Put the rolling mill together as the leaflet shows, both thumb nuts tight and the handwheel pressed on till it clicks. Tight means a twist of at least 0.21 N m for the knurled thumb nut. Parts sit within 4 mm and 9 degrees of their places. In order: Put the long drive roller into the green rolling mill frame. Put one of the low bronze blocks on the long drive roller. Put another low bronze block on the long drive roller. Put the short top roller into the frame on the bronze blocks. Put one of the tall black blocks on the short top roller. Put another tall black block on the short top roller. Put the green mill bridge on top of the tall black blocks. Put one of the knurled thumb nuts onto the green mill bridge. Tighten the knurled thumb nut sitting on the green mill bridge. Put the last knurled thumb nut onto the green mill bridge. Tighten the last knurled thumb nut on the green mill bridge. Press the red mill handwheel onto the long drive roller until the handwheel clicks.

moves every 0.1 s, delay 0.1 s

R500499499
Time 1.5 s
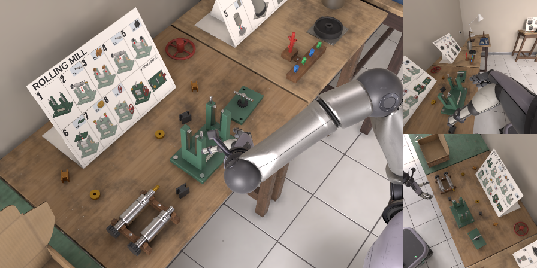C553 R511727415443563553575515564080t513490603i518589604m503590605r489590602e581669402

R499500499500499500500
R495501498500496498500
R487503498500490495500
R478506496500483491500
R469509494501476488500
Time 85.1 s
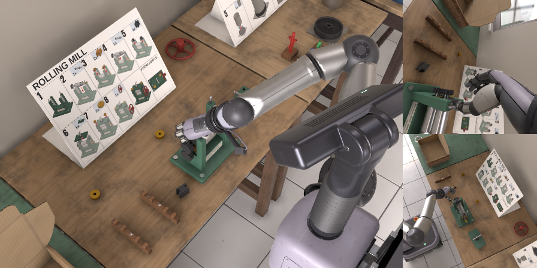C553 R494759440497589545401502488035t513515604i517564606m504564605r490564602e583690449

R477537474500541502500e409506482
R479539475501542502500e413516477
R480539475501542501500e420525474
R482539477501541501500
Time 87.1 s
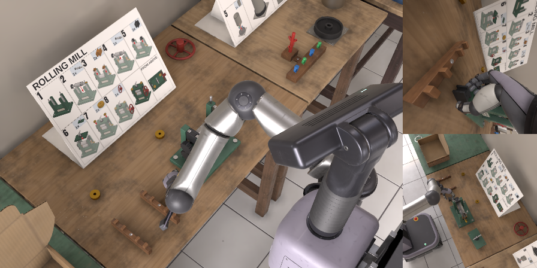C553 R486802426536589527441500581035t513515604i517564606m504564605r490564602e526711433

Rt500506500i500494500m500494500r500506500
Rt499511501i502495501m499495502
Rt499511501i502495501m499494501
Rt500512500i501494500m499493499
Rt501509499i499492499m500492498
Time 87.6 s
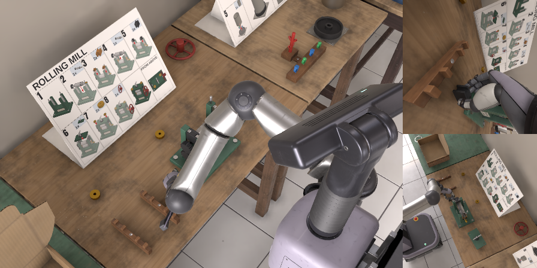C553 R486802426536589527441500581022t512524605i519559607m503559607r490570602e526711433

Rt501509499i499492499m500491498
Rt502516496i499491498m501492497
Rt502519495i499490497
Rt502520494
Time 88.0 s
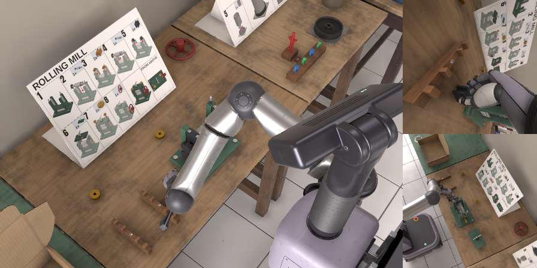C553 R486802426536589527441500581016t512526606i518555607m503555606r490570602e526711433

Rt501520494
Rt501520494
hold
hold
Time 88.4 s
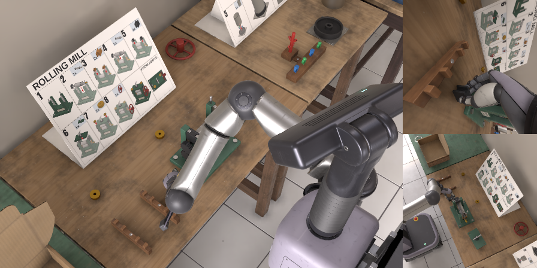C553 R486802426536589527441500581015t512528606i518556606m503556606r490570602e526711433

R500487500500499500500
R501473500500496500500
R501453499501487500500e521466506
R502439497501478500500e533456509
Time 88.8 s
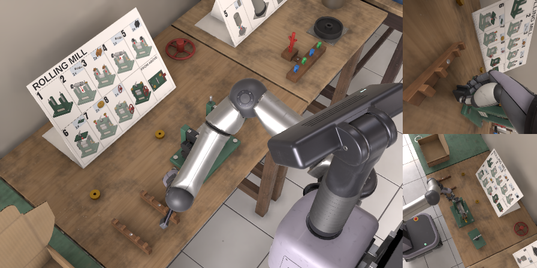C553 R486796426535589528438500579015t512528606i518556606m503556606r490570602e529705434

R502429497500471500500e545451511
R502426497500468500500e554453511
R502425498500468500500e560459511
R503426499501467500500e564469511
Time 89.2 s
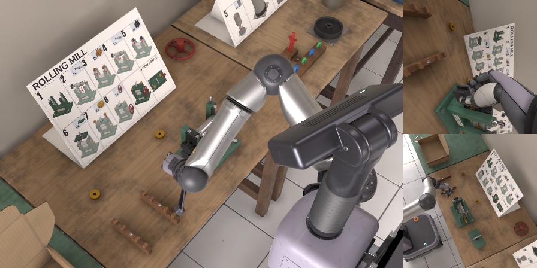C553 R486775426525589537418500557015t512528606i518556606m503556606r490570602e542692437

R506429504501465500500e571481515
R511437512501463499500e578496519
R519455527500462499500e585518525
R527474540500461499500
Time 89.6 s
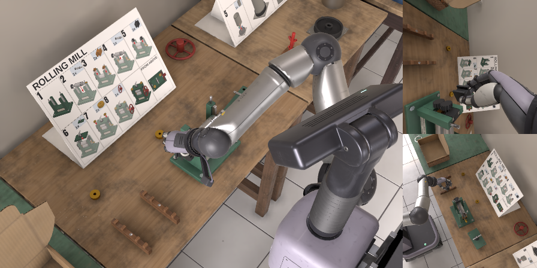C553 R487750428507589545402499518015t512528606i518556606m503556606r490570602e567684443

R533496552500462500500
R537510557500464500500
R538518560501466500500
R538520560501467500500
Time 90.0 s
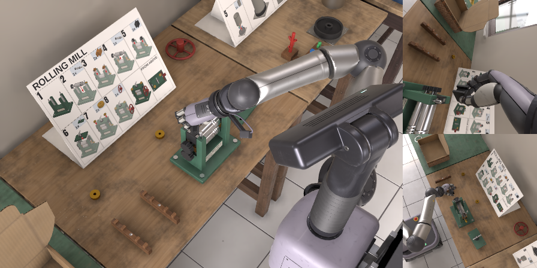C553 R499746447485590542406500466015t512528606i518556606m503556606r490570602e602706452

R536522559501467500500
R534523555501468501500
R526523543501472501500
R518520528501479501500
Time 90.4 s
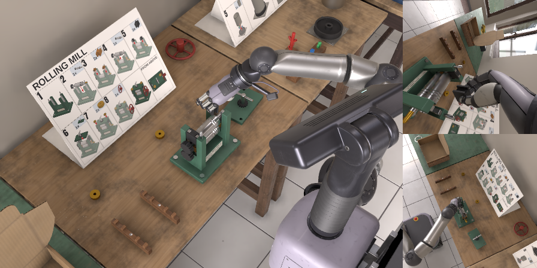C553 R511755468469589533426499433015t511528606i518556606m503556606r490570602e611719452

R508513514501487500500
hold
R500500500
hold
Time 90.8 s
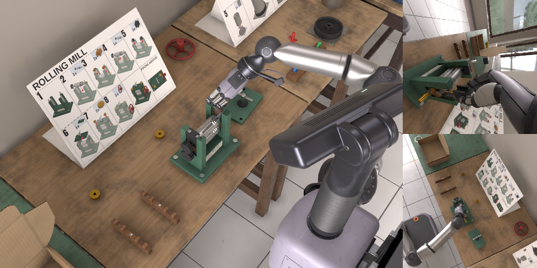C553 R514759474464589528437499422015t511528606i518556606m503556606r490570602e610720452

hold
R499503498502500498500
R499507498503500497500
R499510498
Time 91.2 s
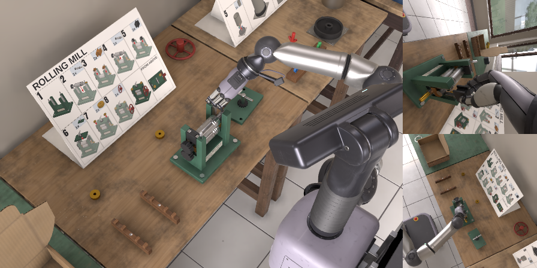C553 R514760474465589529437501422015t511528606i518556606m503556606r490570602e610719452

R499511498
R500514498
R500517498
R500516499
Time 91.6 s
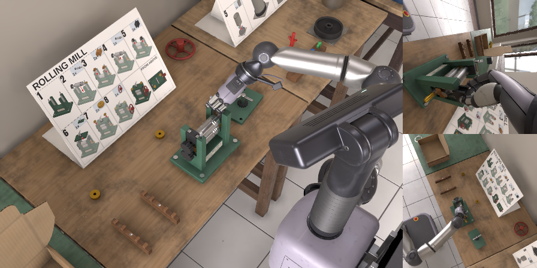C553 R514765473466589530437503422015t512528606i518556606m503556606r490570602e609719453

R500512499
R499507499
hold
hold
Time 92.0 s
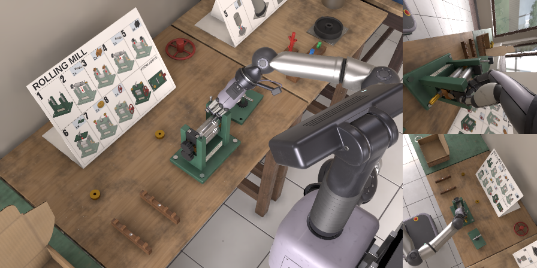C553 R514769473466589530437503422015t512528606i518556606m503556606r490570602e609720453

R500499499
hold
Rt501492500i500506500m500507500
Rt504488500m500506500
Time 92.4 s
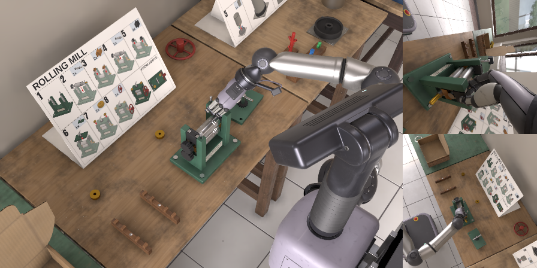C553 R514769473466589530437503422016t512528606i518556606m503556606r490570602e609720453

Rt507487500i499506500m500506499
Rt503488499i500507500m500506500
Rt498492498i500504499
Rt496498499m500502500
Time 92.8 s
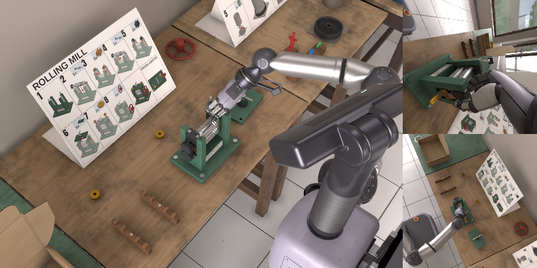C553 R514769473466589530437503422038t517514606i518564606m503564606r490570602e609720453

Rt497501499
Rt498503500
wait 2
R503489495t500491500i500508500m500508500r500503500
R507478492500501500500t500488500i500510500m500511500r500506500
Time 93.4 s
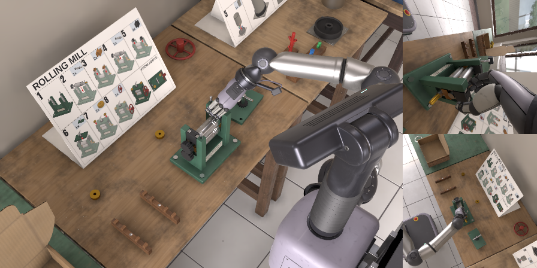C553 R514769473466589530437503422038t512515605i518565606m503565606r490570602e609720453

R510466489499507499500
R512463490498515498500
R514474496497525497500
R516490504496533497500
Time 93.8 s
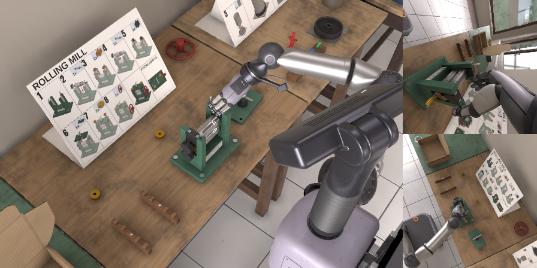C553 R518758470471590533429503430059t512503605i518575606m503576606r490576602e615724450

R518502510495538497500
R519507513494540498500
R521510513494540499500
R521511513494540500500
